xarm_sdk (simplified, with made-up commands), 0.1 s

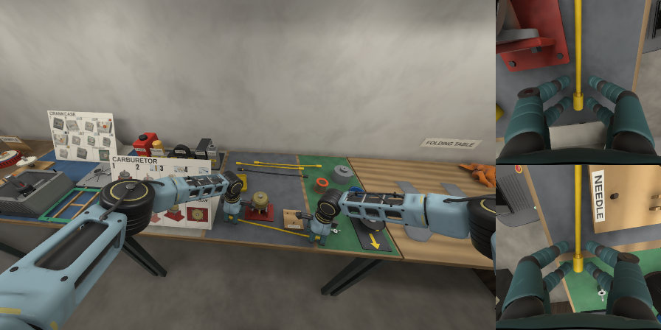R 455 -259 25, 0 0 -100, 97 -23 0, 22, tips 19 -20 130, 19 18 130, -19 18 130, -19 -18 130. L 534 65 24, -1 0 -100, -97 24 0, 23, tips 19 21 131, 19 -19 130, -19 -19 130, -19 18 130. Base. Camera 140 0 676, 75 1 -66, 1 -100 0
right.set_servo_cartesian([455.2, -258.6, 25.1, -179.9, 0.0, 76.5])
right.set_gripper_position(166)
right.move_thumb(18.6, -20.4, 130.5)
right.move_index(18.6, 17.6, 129.6)
right.move_middle(-18.6, 17.6, 129.6)
right.move_ring(-18.6, -17.9, 129.8)
left.set_servo_cartesian([534.0, 64.5, 24.2, 179.7, -0.3, -104.0])
left.set_gripper_position(175)
left.move_thumb(18.6, 20.7, 130.8)
left.move_index(18.6, -18.5, 130.4)
left.move_middle(-18.6, -18.5, 130.4)
left.move_ring(-18.6, 18.5, 130.4)
base.move(0.0, 0.0, 0.0)

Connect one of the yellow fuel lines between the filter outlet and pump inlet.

right.set_servo_cartesian([454.6, -258.4, 15.8, -180.1, 0.0, 76.5])
right.set_gripper_position(217)
right.move_thumb(18.6, -22.6, 130.9)
right.move_index(18.6, 22.3, 130.8)
right.move_middle(-18.6, 22.3, 130.8)
right.move_ring(-18.6, -22.7, 131.0)
left.set_servo_cartesian([533.8, 64.4, 15.3, 180.0, -0.2, -103.9])
left.set_gripper_position(217)
left.move_thumb(18.6, 22.6, 131.4)
left.move_index(18.6, -22.7, 131.4)
left.move_middle(-18.6, -22.7, 131.4)
left.move_ring(-18.6, 22.6, 131.4)
